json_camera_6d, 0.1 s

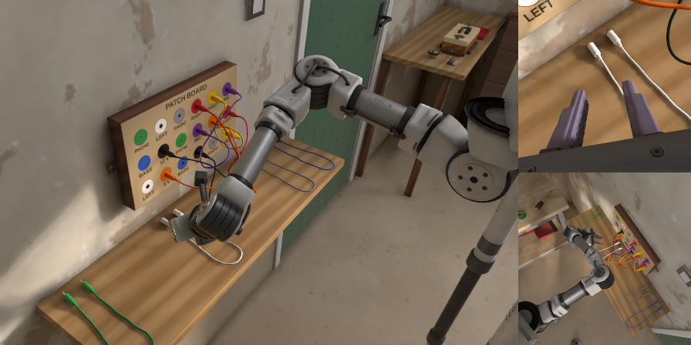R -157 115 947, -40 16 91, 86 -28 42, 37. Base. Camera 1608, 5 -79 -61
{"arm": {"position": [-0.157, 0.115, 0.947], "rotation": [-0.316, -0.948, 0.026, 0.863, -0.275, 0.424], "gripper": 0.037}, "base": [0.000, 0.000, 0.000]}

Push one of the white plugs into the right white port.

{"arm": {"position": [-0.169, 0.122, 0.996], "rotation": [-0.299, -0.954, 0.039, 0.875, -0.258, 0.409], "gripper": 0.037}, "base": [0.000, 0.000, 0.000]}
